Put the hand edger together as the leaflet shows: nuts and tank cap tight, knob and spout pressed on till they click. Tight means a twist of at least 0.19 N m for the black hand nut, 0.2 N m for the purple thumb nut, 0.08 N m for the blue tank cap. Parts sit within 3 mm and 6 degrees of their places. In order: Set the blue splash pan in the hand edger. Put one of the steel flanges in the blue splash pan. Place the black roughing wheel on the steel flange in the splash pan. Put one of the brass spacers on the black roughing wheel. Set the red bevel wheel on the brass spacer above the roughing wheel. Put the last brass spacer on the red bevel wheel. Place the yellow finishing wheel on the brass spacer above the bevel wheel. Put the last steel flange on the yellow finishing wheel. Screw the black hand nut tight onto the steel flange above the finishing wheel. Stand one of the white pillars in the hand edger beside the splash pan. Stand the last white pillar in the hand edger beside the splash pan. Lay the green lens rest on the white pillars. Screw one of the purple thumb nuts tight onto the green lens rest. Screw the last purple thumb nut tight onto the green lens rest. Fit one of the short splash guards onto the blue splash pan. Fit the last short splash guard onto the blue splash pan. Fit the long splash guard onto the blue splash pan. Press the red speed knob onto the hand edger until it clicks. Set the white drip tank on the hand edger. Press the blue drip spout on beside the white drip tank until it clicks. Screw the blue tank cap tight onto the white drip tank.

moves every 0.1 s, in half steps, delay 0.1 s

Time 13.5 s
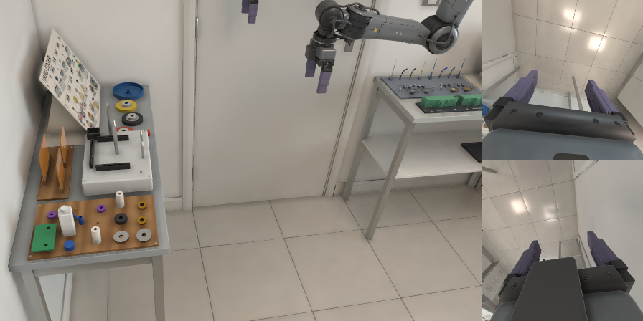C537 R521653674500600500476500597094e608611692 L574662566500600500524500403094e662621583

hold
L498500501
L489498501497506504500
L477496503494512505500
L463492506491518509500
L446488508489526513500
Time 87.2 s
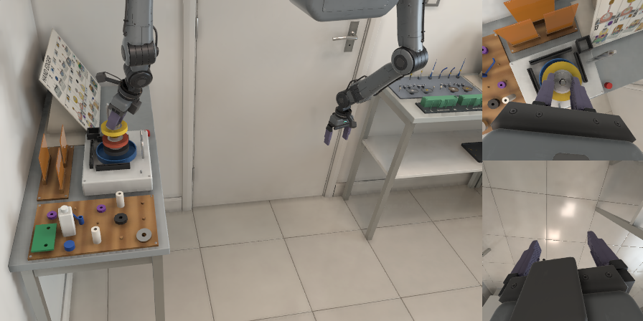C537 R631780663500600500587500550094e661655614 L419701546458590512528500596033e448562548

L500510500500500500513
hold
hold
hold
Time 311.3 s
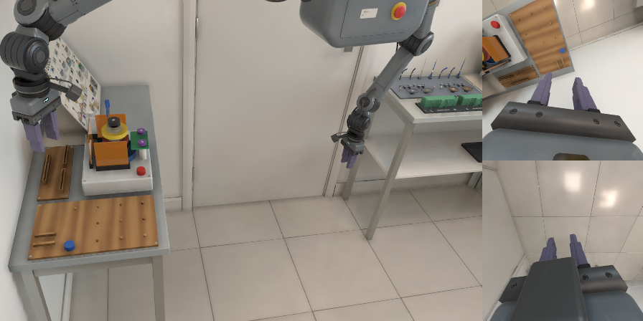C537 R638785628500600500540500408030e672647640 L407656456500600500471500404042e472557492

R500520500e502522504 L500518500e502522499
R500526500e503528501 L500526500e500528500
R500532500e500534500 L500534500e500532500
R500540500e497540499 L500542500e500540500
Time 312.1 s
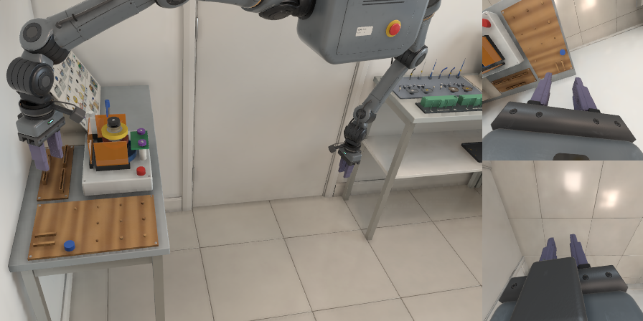C537 R638799628500600500540500408030e671661639 L407670456500600500471500404042e472571492

R501540502e500540500 L500540500e500540500
R500540500e500540500 L500540500e500540500
R500538500e503540501 L500538500e500538500
R500538500e503540501 L500538500e500540500
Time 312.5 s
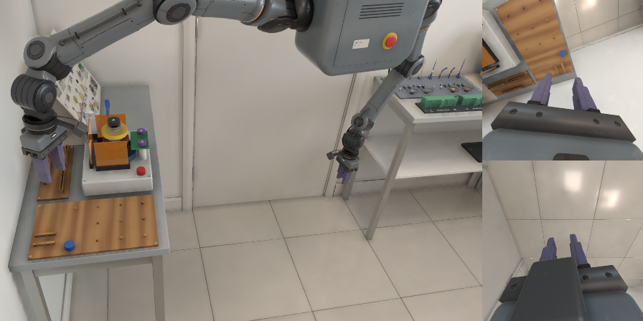C537 R638808628500600500540500408030e671670639 L407679456500600500471500404042e472580492

R502542499e500542500 L500540500e500540500
R500540500e500540500 L500540500e500540500
R500538500e501538502 L500538500e502538499
R500540500e500540500 L500540500e500540500
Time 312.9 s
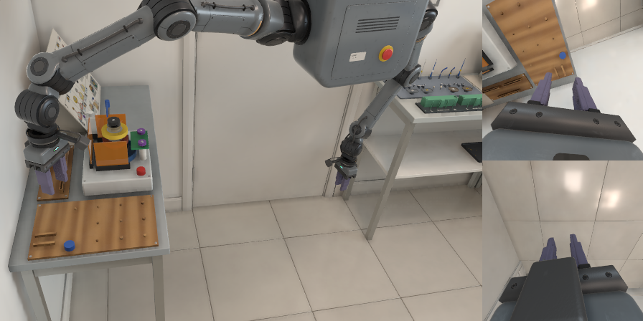C537 R638817628500600500540500408030e671679639 L407688456500600500471500404042e472589492

R500540500e500540500 L500540500e500540500
R500538500e501538502 L500538500e500538500
R500540500e500540500 L499540498e500540500
R500540500e500540500 L500540500e500540500
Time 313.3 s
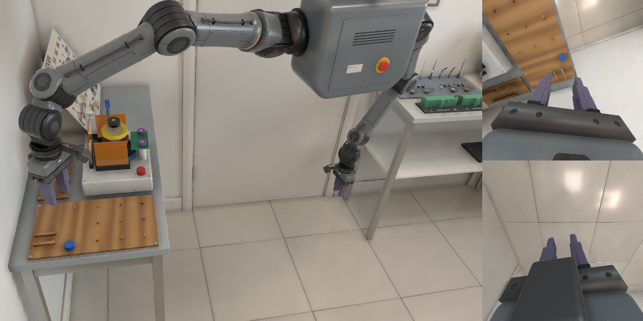C537 R638826628500600500540500408030e671688639 L407697456500600500471500404042e472598492

R499540498e500540500 L500542500e500540500
R500538500e502540499 L500538500e502540499
R500540500e500540500 L500538500e502540499
R500540500e500540500 L500540500e500540500
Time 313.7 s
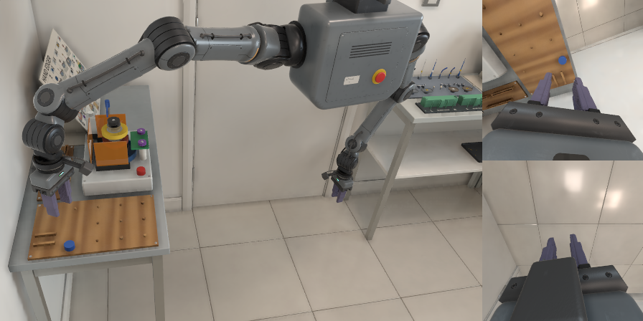C537 R638835628500600500540500408030e671697639 L407706456500600500471500404042e472607492

R500540500e500540500 L500542500e500540500
R500538500e500540500 L500540500e500538500
R500540500e500540500 L500540500e500538500
R500540500e500540500 L500540500e502540499
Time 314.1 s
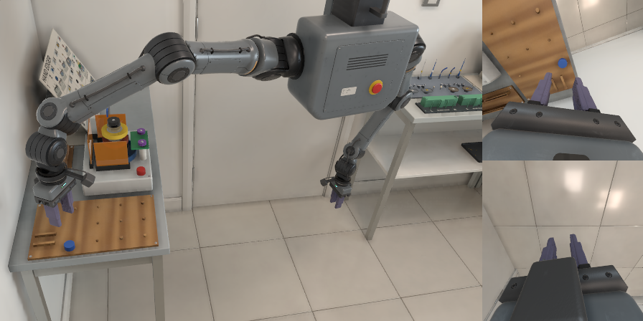C537 R638844628500600500540500408030e671706639 L407715456500600500471500404042e472616492

R500538500e501540502 L500538500e502540499
R500540500e500540500 L500538500e500540500
R500540500e500540500 L500540500e500538500
R500536500e503538501 L500538500e500538500
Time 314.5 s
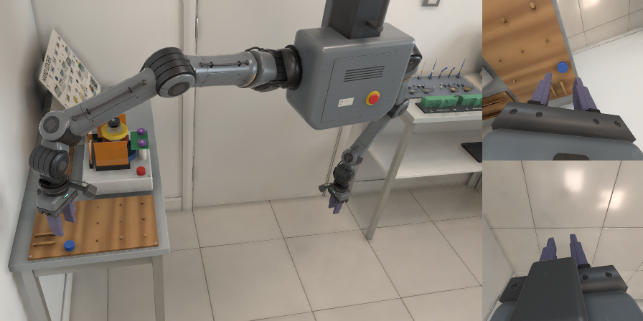C537 R638853628500600500540500408030e671715639 L407724456500600500471500404042e472625492

R500530500e506534503 L500532500e502534499
R500524500e508530507 L500524500e503528501
R500518500e505520504 L500516500e503518501
Re500510500 L500508500
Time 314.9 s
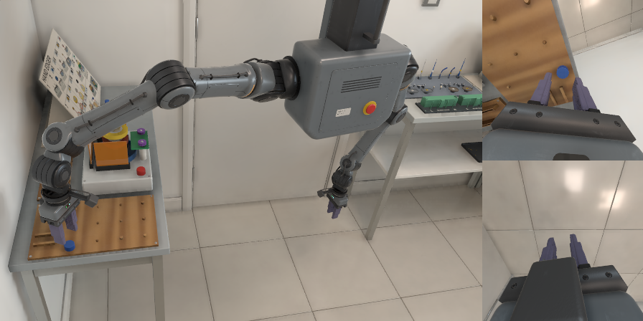C537 R638860628500600500540500408030e672722640 L407731456500600499471500404042e472632492

hold
R500502500
hold
hold
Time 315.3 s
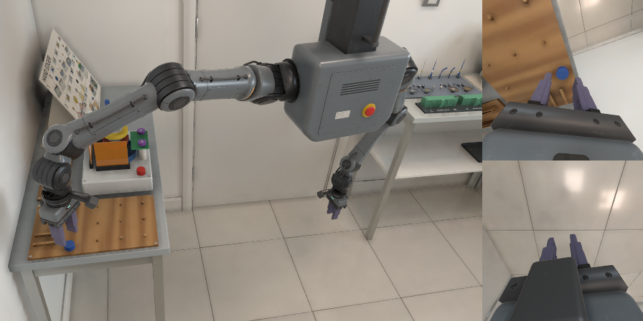C537 R638861628500600500540500408030e672723640 L407732456500600500471500404042e472633492

L500504500
L500518500
L501536502501498502500
L503544501
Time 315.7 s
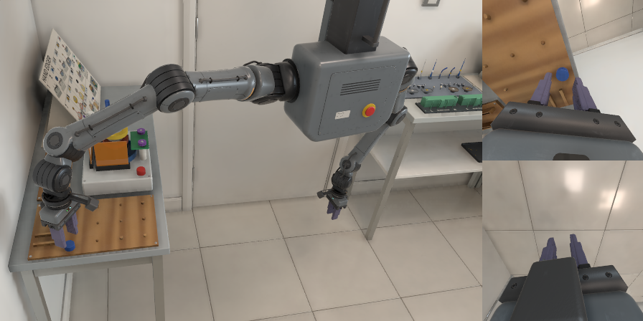C537 R638861628500600500540500408030e672723640 L407735456500600500471500404042e472634492

L503540501500500500500
L500522500
hold
hold
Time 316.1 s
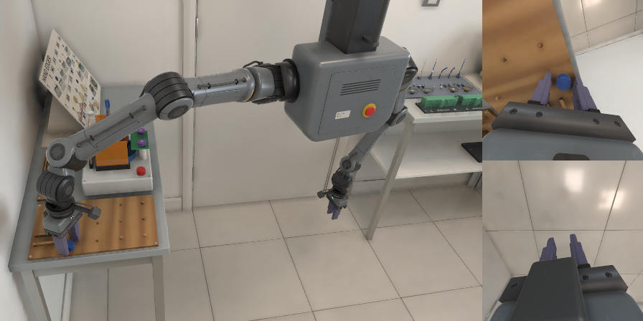C537 R638861628500600500540500408030e672723640 L407741456500600500472500404042e471639491

L502500499500500500460
L502502499500500500460
L500502500500500500460
hold
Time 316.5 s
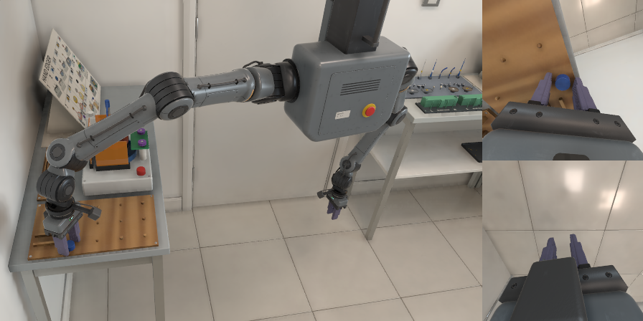C537 R638861628500600500540500408030e672723640 L407741456500600500472500404035e471639491

L500500500500500500473
L500500500
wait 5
L498484505
L492466515500498500500
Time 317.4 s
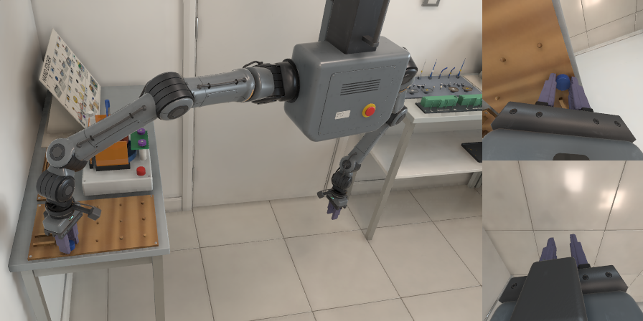C537 R638861628500600500540500408030e672723640 L407741456500600500472500404027e471639491

L480454540500492500500
L466448568500488500500
L459448589500484500500
L457452599502482499500
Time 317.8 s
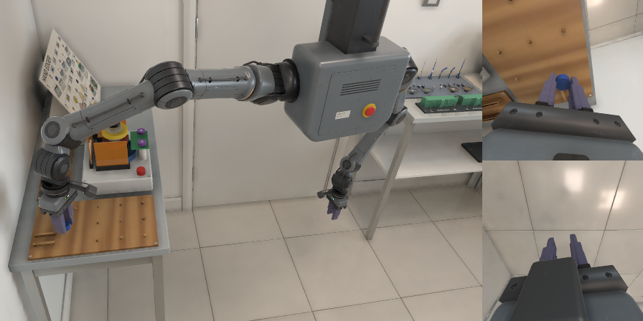C537 R638861628500600500540500408030e672723640 L402730467499600499478499402027e471633493

L459454603502482499500
L462456604502484499500
L467460605500484500500
L473462607500482500500
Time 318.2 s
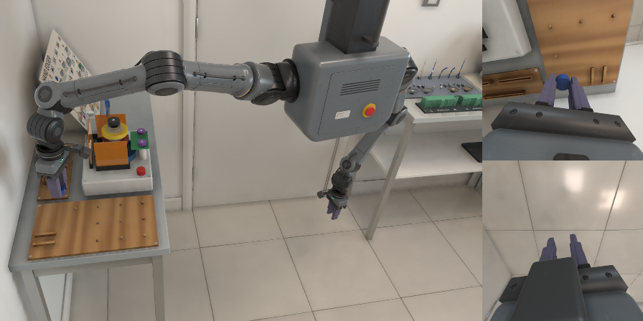C537 R638861628500600500540500408030e672723640 L393720490499600500492500400027e467629501

L478460609502482499500
L484460612502482499500e481484542
L491462613500482500500e488472542
L497460615500482500500e492462549
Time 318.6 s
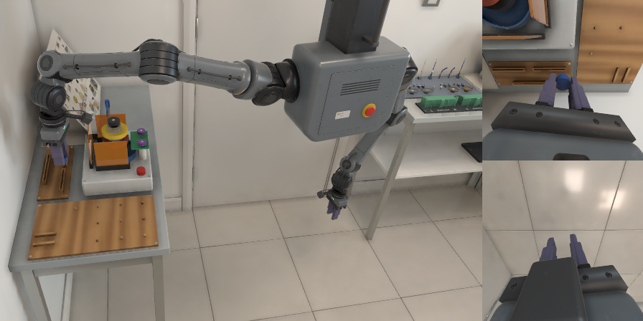C537 R638861628500600500540500408030e672723640 L388711515500600500506500400027e463626509

L503462618502482499500e493468547
L509462620502482499500e495472546
L514466621502482499500e496472547
L518470621500484500500e496478547
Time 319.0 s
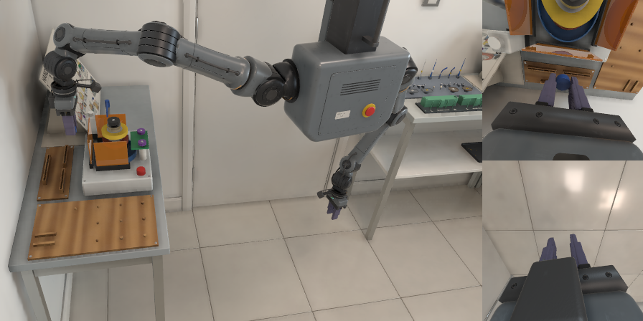C537 R638861628500600500540500408030e672723640 L390702541500600500520500402027e461619519

L520480616500484500500e492488545
L521492604502484499500e490496541
L516510573502490499500
L507520539500494500500
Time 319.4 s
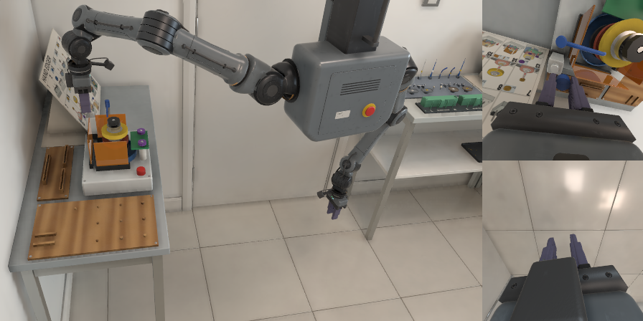C537 R638861628500600500540500408030e672723640 L394699566500600500532500405027e459616530

L501516515
hold
hold
L500498500
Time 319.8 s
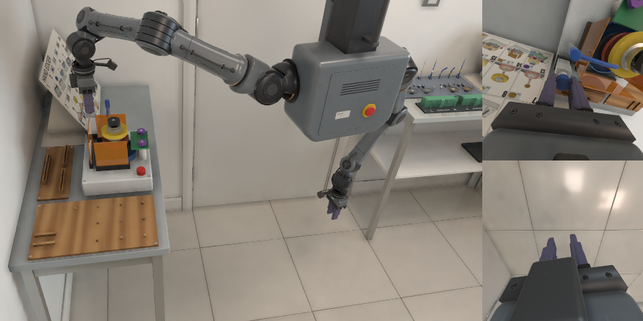C537 R638861628500600500540500408030e672723640 L395702569500600500533500406027e458617532

L502502499
L503512501502500499500
L503522501
L500520500
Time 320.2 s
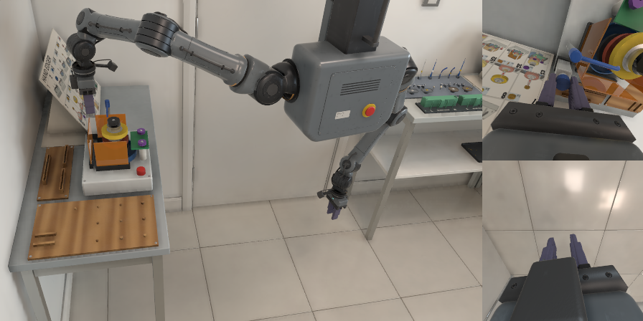C537 R638861628500600500540500408030e672723640 L395704569500600500533500406027e458618531

L500512500501508502500
L500506500501550502500
L500502500500594500500
L500502500500612500500e512470519
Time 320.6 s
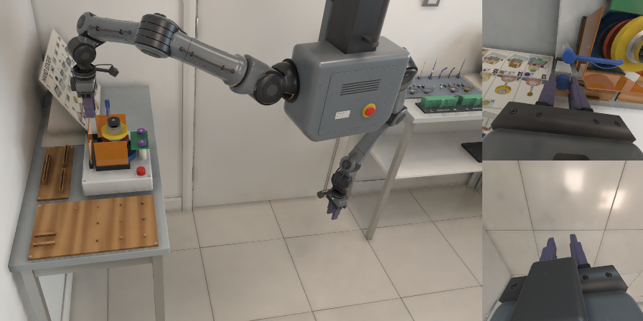C537 R638861628500600500540500408030e672723640 L395706569500600501507501400027e458618531

L502502499501616502500
L502502499501616502500
L500502500500616500500
L500502500500616500500e516470530
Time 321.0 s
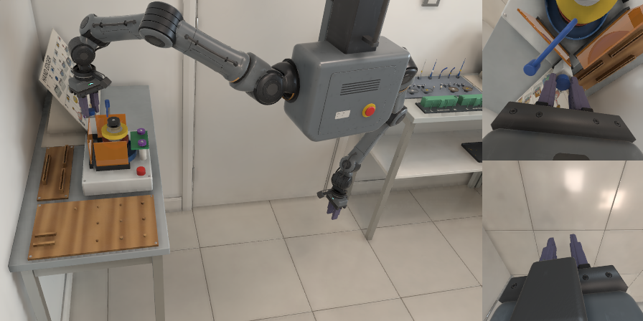C537 R638861628500600500540500408030e672723640 L395706569500600501420501441027e461611536

L500502500501616502500
L500502500501616502500
L500502500501616502500
L500502500499616503500
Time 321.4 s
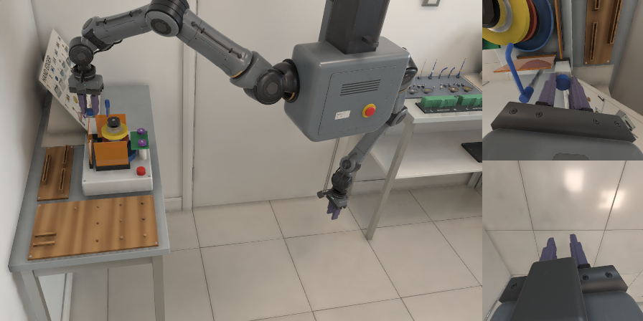C537 R638861628500600500540500408030e672724640 L395706569501600501401500515027e464606541

L500502500499616503500
L500502500501616502500e512482536
L500502500501616502500
L500502500501616502500
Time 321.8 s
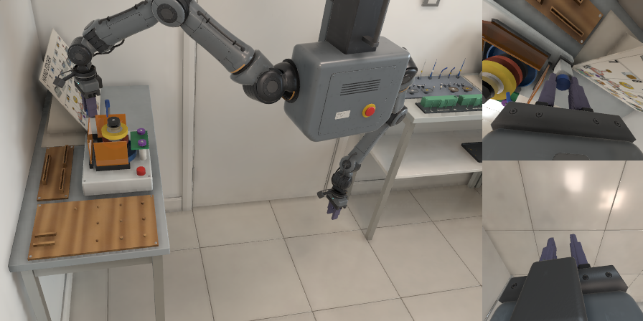C537 R638861628500600500540500408030e672723640 L395706569500600501450500587027e467602548

L500502500501616502500
L500502500501616502500
L498502501501614502500
L498502501501614502500
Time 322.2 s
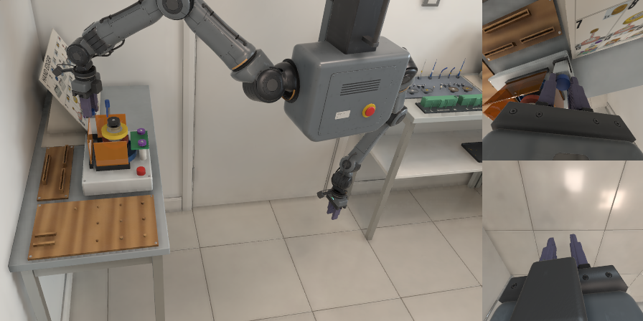C537 R638861628500600500540500408030e672724640 L395706569500600501537499593027e469600555

L500502500501616502500
L500500500501616502500
L501500502500616500500e500504518
L501500502500616500500e499502503
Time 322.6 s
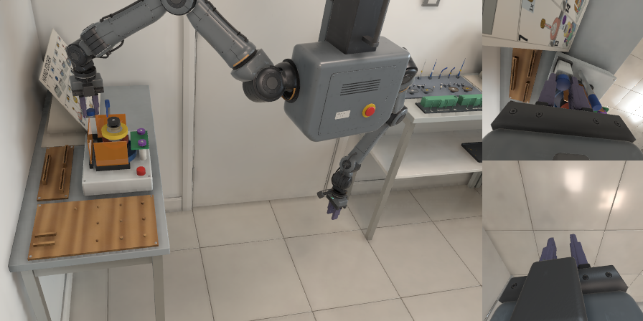C537 R638861628500600500540500408030e672724640 L395706569500600501595500530027e470601563

L500500500500616500500e499500498
L500500500500616500500e499500498
L500500500500606500500e499500498
L500500500502566499500
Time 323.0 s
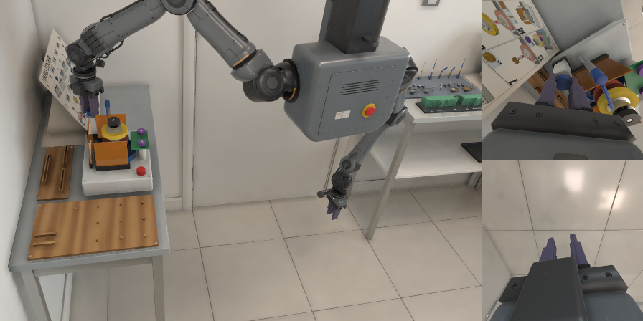C537 R638861628500600500540500408030e672723640 L395706569500600500583500445027e469601563

L500500500502522499500
L500500500500504500500
hold
L501500502500508500500
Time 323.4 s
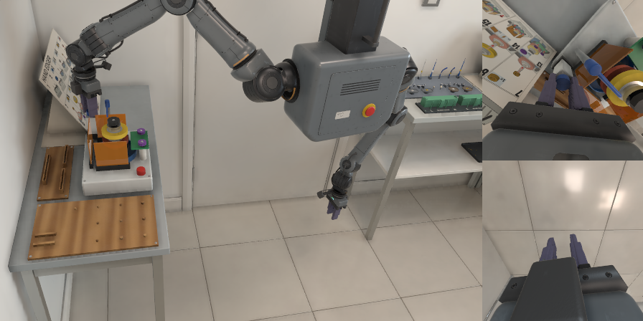C537 R638861628500600500540500408030e672723640 L395706569500600501571500430027e469601563

L500500500500544500500e501500497
L500500500500582500500e500500496
L500500500500600500500e499500498
L500500500500596500500e500498500
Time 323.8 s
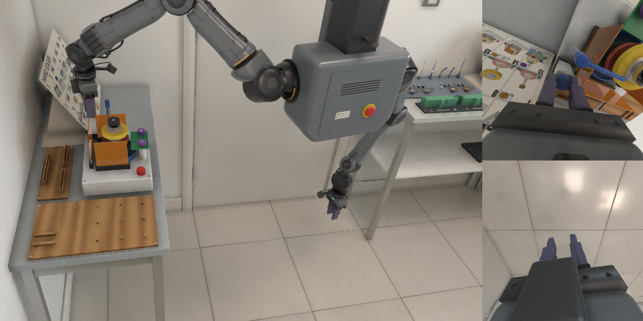C537 R638861628500600500540500408030e672724640 L395706569500600500535500406027e469601563

L500500500500558500500
L500500500500520500500
hold
hold
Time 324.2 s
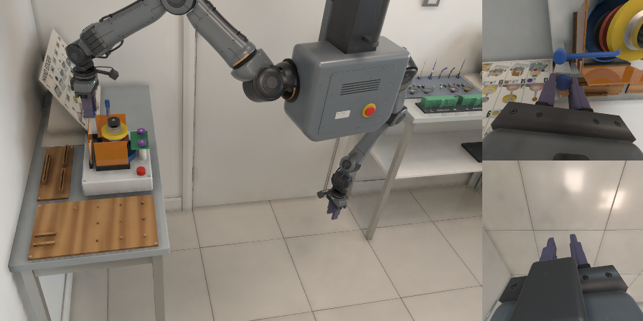C537 R638861628500600500540500408030e672723640 L395706569500600500499500400027e469601563

L500500500500500500510
L500500500500500500509
hold
hold
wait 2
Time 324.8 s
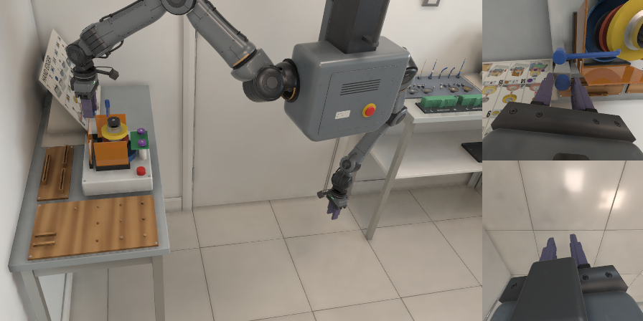C537 R638861628500600500540500408030e672723640 L395706569500600500499500400036e469601564

L500500500500492500500
L500500500500454500500
L500500500500412500500
L500500500500396500500
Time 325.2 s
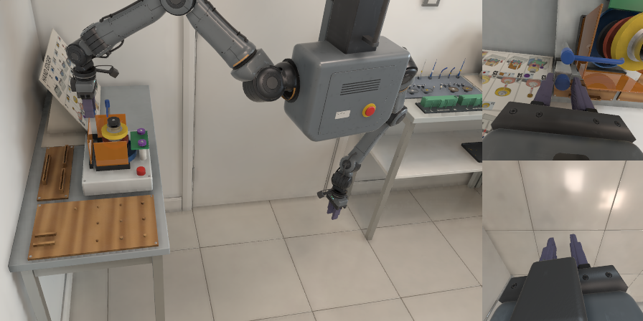C537 R638861628500600500540500408030e672723640 L395706569500600500524500403036e469601562

L500500500500392500500e492502441
L500500500500392500500
L502498499500394500500e488510452
L500500500500394500500
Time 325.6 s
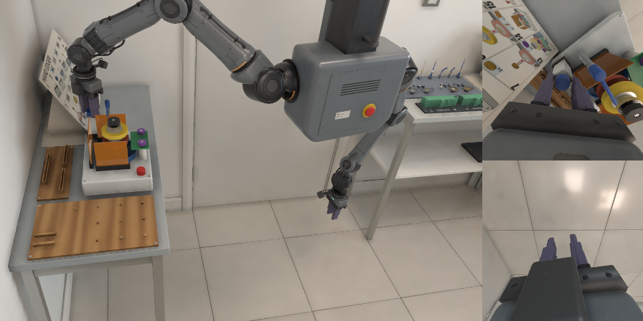C537 R638861628500600500540500408030e672724640 L395706569500600500588500452036e468601551

L499500503500392500500
L500500500499392498500
L500500500499394498500
L500500500500394500500
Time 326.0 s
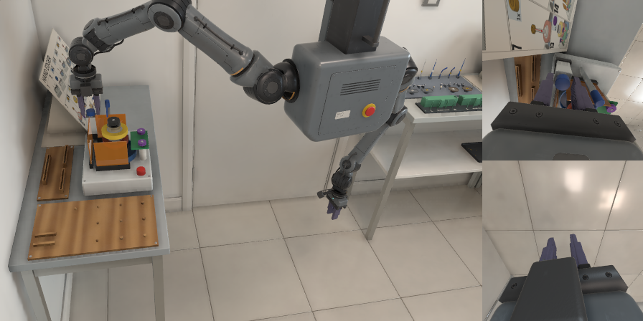C537 R638861628500600500540500408030e672723640 L395706569500600501594499533036e465604544

L500500500500392500500
L500500500500392500500
L500500500500392500500
L500500500499394498500
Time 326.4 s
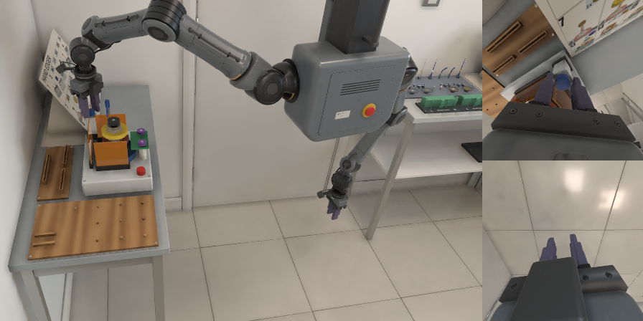C537 R638861628500600500540500408030e672723640 L395706569500600501539499592036e462609537

L500500500499402498464
L500500500500438500500
hold
hold
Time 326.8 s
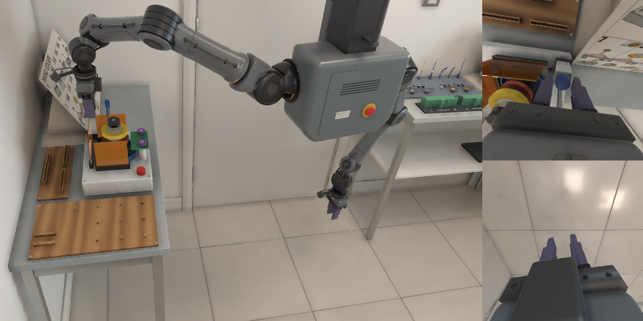C537 R638861628500600500540500408030e672723640 L395706569500600501481499598036e460614533

hold
hold
L500500500500508500500
L500500500500546500500
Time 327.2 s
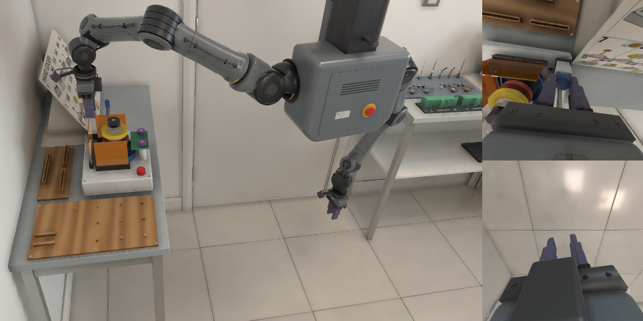C537 R638861628500600500540500408030e672723640 L395706569500600501482499598027e460614533

L500502500500588500500
L500502500500606500500
L500502500500608500500
L500502500501608502500
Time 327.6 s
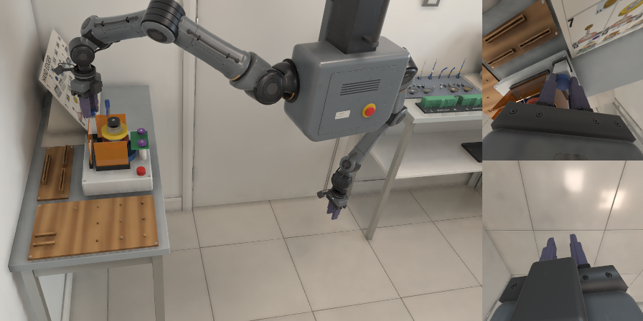C537 R638861628500600500540500408030e672723640 L395706569500600500546499589027e462610537

L500502500501608502500
L500502500501608502500
L500502500500608500500
L500502500500608500500
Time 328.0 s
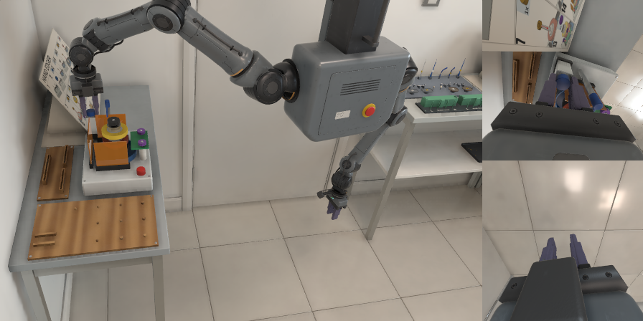C537 R638861628500600500540500408030e672723640 L395706569500600501597500525027e465605543

L500502500501606502500
L500502500501608502500
L500502500500608500500
L500502500500608500500
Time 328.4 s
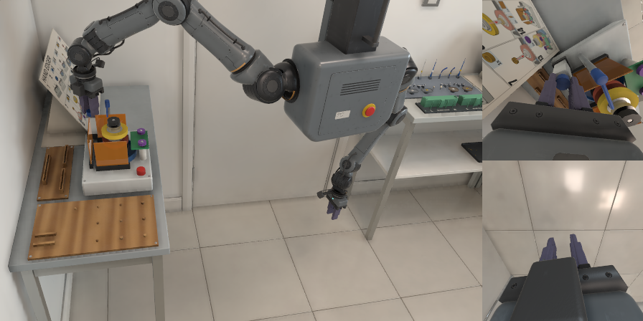C537 R638861628500600500540500408030e672723640 L395706569500600501583500445027e467601549

L500502500501608502500
L500502500501608502500
L500502500501600502500
L501502502500562500500
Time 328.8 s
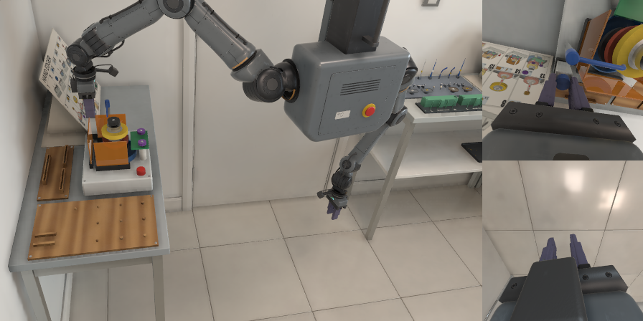C537 R638861628500600500540500408030e672723640 L395706569500600501516501401027e469600557

hold
L500502500500502500500
hold
L500500500500500500510
L500500500500498500509
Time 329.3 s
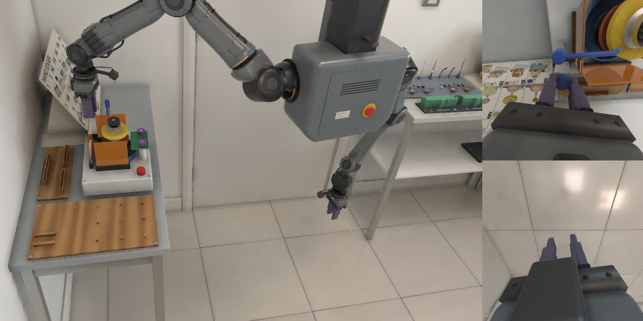C537 R638861628500600500540500408030e672723640 L395706569500600500497500400027e469600560

hold
hold
hold
hold
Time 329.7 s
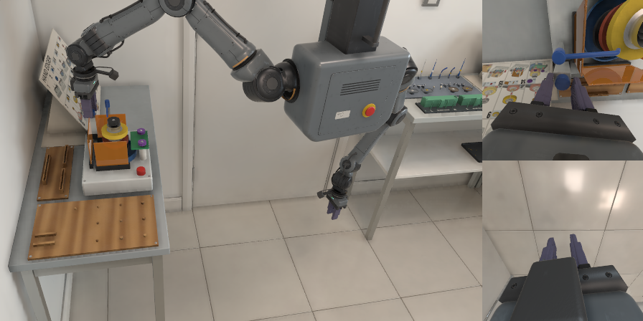C537 R638861628500600500540500408030e672723640 L395706569500600500498500400036e469600560

L500500500501492502500
L500500500500452500500
L500500500500408500500
L500500500500388500500
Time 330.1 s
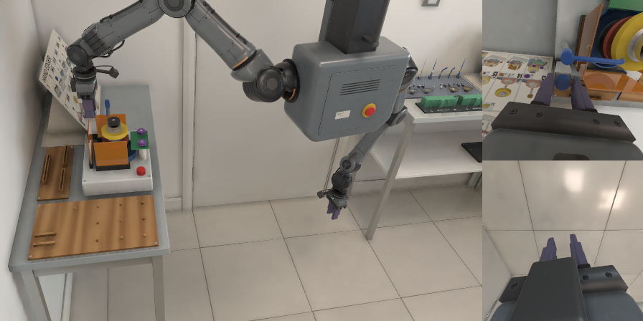C537 R638861628500600500540500408030e672723640 L395706569500600500524500403036e469600558

L500500500500386500500
L500500500500386500500
L500500500500384500500
L500500500502384499500
